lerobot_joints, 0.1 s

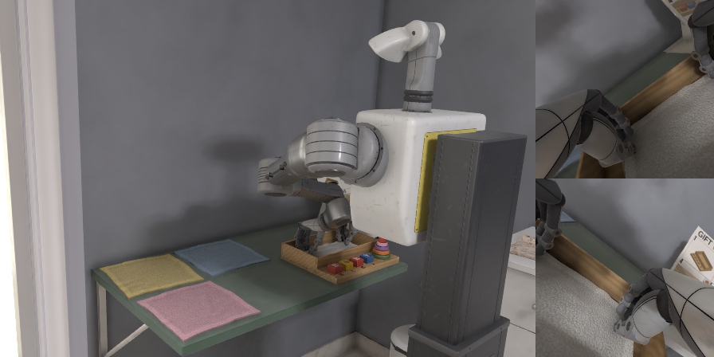R joints 27 74 -73 104 -12 -34 102, 579 -414 37, 20 -1 -98, 98 0 20, 10, tips 16 38 134, 25 64 135, 7 64 135, -11 64 131. L joints 74 -6 -88 63 -157 75 -80, 584 -227 37, 21 0 -98, -98 1 -21, 10, tips 16 -37 134, 25 -64 135, 7 -64 135, -12 -64 132. Torso joints 787. Base. Camera -603 1005 669, 74 -64 -22, -65 -76 4
{"right_j1.pos": 26.9, "right_j2.pos": 74.3, "right_j3.pos": -73.0, "right_j4.pos": 103.7, "right_j5.pos": -12.1, "right_j6.pos": -34.1, "right_j7.pos": 102.4, "right_grip.pos": 10, "right_thumb_x.pos": 16.4, "right_thumb_y.pos": 37.9, "right_thumb_z.pos": 134.5, "right_index_x.pos": 24.6, "right_index_y.pos": 63.9, "right_index_z.pos": 135.0, "right_middle_x.pos": 6.6, "right_middle_y.pos": 64.0, "right_middle_z.pos": 134.9, "right_ring_x.pos": -11.4, "right_ring_y.pos": 64.1, "right_ring_z.pos": 131.3, "left_j1.pos": 73.9, "left_j2.pos": -5.7, "left_j3.pos": -88.2, "left_j4.pos": 62.9, "left_j5.pos": -156.6, "left_j6.pos": 75.1, "left_j7.pos": -80.3, "left_grip.pos": 10, "left_thumb_x.pos": 16.4, "left_thumb_y.pos": -37.5, "left_thumb_z.pos": 134.1, "left_index_x.pos": 24.7, "left_index_y.pos": -64.0, "left_index_z.pos": 135.3, "left_middle_x.pos": 6.5, "left_middle_y.pos": -64.2, "left_middle_z.pos": 135.2, "left_ring_x.pos": -11.5, "left_ring_y.pos": -64.5, "left_ring_z.pos": 131.7, "t1.pos": 787.0, "forward.pos": 0.0, "left.pos": 0.0, "turn_left.pos": 0.0}

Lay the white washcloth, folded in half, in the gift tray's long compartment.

{"right_j1.pos": 26.5, "right_j2.pos": 74.0, "right_j3.pos": -72.7, "right_j4.pos": 103.2, "right_j5.pos": -12.5, "right_j6.pos": -33.8, "right_j7.pos": 102.5, "right_grip.pos": 10, "right_thumb_x.pos": 16.6, "right_thumb_y.pos": 37.5, "right_thumb_z.pos": 134.6, "right_index_x.pos": 24.6, "right_index_y.pos": 64.0, "right_index_z.pos": 135.1, "right_middle_x.pos": 6.6, "right_middle_y.pos": 64.1, "right_middle_z.pos": 134.8, "right_ring_x.pos": -11.5, "right_ring_y.pos": 64.0, "right_ring_z.pos": 131.3, "left_j1.pos": 73.7, "left_j2.pos": -5.9, "left_j3.pos": -88.3, "left_j4.pos": 62.4, "left_j5.pos": -156.8, "left_j6.pos": 74.8, "left_j7.pos": -80.2, "left_grip.pos": 10, "left_thumb_x.pos": 16.2, "left_thumb_y.pos": -37.2, "left_thumb_z.pos": 134.2, "left_index_x.pos": 24.7, "left_index_y.pos": -64.2, "left_index_z.pos": 135.4, "left_middle_x.pos": 6.5, "left_middle_y.pos": -63.9, "left_middle_z.pos": 136.0, "left_ring_x.pos": -11.6, "left_ring_y.pos": -64.4, "left_ring_z.pos": 131.8, "t1.pos": 787.0, "forward.pos": 0.0, "left.pos": 0.1, "turn_left.pos": 0.0}
